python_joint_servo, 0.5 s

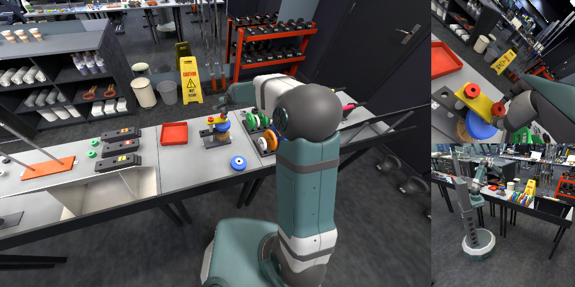R joints -24 28 96 18 0, 621 266 987, 0 0 -100, 91 41 0, 16, tips 15 25 125, 15 68 126, 7 44 74. Torso joints 599. Base. Head 11 53. Camera 13 187 1543, 60 12 -79, 19 -98 0
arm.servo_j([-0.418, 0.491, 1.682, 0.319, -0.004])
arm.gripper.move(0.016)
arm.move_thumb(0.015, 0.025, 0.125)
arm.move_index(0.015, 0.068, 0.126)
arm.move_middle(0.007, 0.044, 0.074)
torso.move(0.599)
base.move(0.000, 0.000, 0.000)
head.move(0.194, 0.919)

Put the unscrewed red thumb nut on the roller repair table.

arm.servo_j([-0.418, 0.484, 1.679, 0.330, -0.004])
arm.gripper.move(0.001)
arm.move_thumb(0.016, 0.037, 0.122)
arm.move_index(0.016, 0.058, 0.123)
arm.move_middle(0.007, 0.044, 0.068)
